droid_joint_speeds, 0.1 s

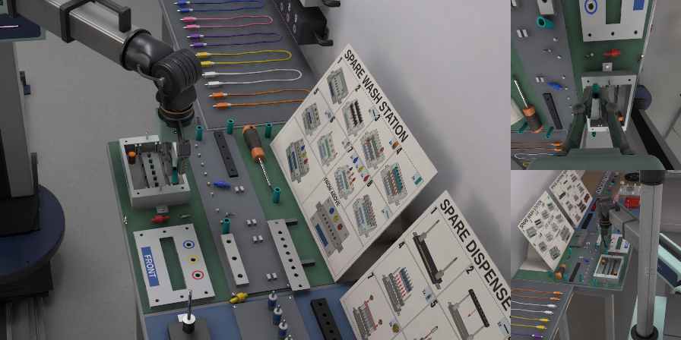R joints -38 89 127 127 0 -89 37, 612 442 99, 0 0 -100, 1 -100 0, 13. Torso joints 699. Base. Camera 1760 216 1137, -71 25 -66, 25 96 9

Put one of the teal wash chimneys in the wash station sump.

[0.02, -0.15, -0.037, -0.037, 0.00, 0.15, -0.02, 0.91, 0.000, 0.000, 0.000, 0.00]
